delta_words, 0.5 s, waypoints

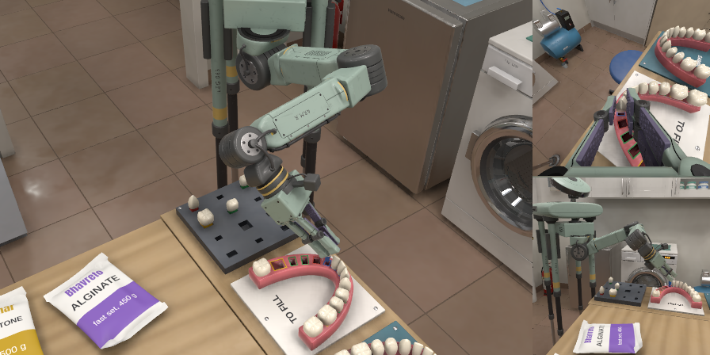R 124 859 785, 65 70 -29, -41 0 -91, 16. Base. Camera 933, 1 66 75, 100 -1 0

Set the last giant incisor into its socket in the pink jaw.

R down 23 tipaway 0 close 16 B500500500
